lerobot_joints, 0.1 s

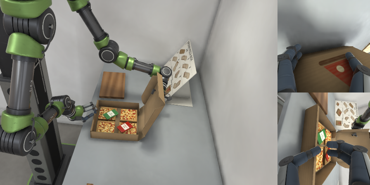R joints -85 -41 116 -19 -54 60, 224 -7 897, 72 56 -41, 41 14 90, 13, tips 0 -15 128, 12 15 130, -12 15 130. L joints 0 23 55 66 -94 95, 530 60 887, -30 -44 -85, 11 -90 42, 118, tips 0 68 145, 12 -67 147, -12 -67 147. Torso joints 746. Base. Camera 442 -905 1828, 1 77 -64, 99 7 9
{"right_j1.pos": -84.6, "right_j2.pos": -41.2, "right_j3.pos": 115.5, "right_j4.pos": -18.9, "right_j5.pos": -53.6, "right_j6.pos": 60.2, "right_grip.pos": 10, "right_thumb_x.pos": 0.0, "right_thumb_y.pos": -14.8, "right_thumb_z.pos": 128.2, "right_index_x.pos": 11.5, "right_index_y.pos": 14.7, "right_index_z.pos": 129.8, "right_middle_x.pos": -11.5, "right_middle_y.pos": 14.9, "right_middle_z.pos": 129.7, "left_j1.pos": 0.1, "left_j2.pos": 22.6, "left_j3.pos": 55.2, "left_j4.pos": 66.1, "left_j5.pos": -94.2, "left_j6.pos": 94.5, "left_grip.pos": 94, "left_thumb_x.pos": 0.0, "left_thumb_y.pos": 68.2, "left_thumb_z.pos": 145.3, "left_index_x.pos": 11.5, "left_index_y.pos": -67.0, "left_index_z.pos": 146.9, "left_middle_x.pos": -11.5, "left_middle_y.pos": -67.0, "left_middle_z.pos": 146.9, "t1.pos": 746.5, "forward.pos": 0.0, "left.pos": 0.0, "turn_left.pos": 0.0}

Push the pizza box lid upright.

{"right_j1.pos": -81.0, "right_j2.pos": -37.7, "right_j3.pos": 112.4, "right_j4.pos": -15.7, "right_j5.pos": -58.0, "right_j6.pos": 44.9, "right_grip.pos": 11, "right_thumb_x.pos": 0.0, "right_thumb_y.pos": -15.7, "right_thumb_z.pos": 129.7, "right_index_x.pos": 11.5, "right_index_y.pos": 14.7, "right_index_z.pos": 130.0, "right_middle_x.pos": -11.5, "right_middle_y.pos": 14.8, "right_middle_z.pos": 130.0, "left_j1.pos": 0.1, "left_j2.pos": 22.4, "left_j3.pos": 55.5, "left_j4.pos": 66.2, "left_j5.pos": -94.2, "left_j6.pos": 94.6, "left_grip.pos": 93, "left_thumb_x.pos": 0.0, "left_thumb_y.pos": 67.9, "left_thumb_z.pos": 145.4, "left_index_x.pos": 11.5, "left_index_y.pos": -66.9, "left_index_z.pos": 146.9, "left_middle_x.pos": -11.5, "left_middle_y.pos": -66.9, "left_middle_z.pos": 146.9, "t1.pos": 746.5, "forward.pos": 0.1, "left.pos": 0.1, "turn_left.pos": 0.0}
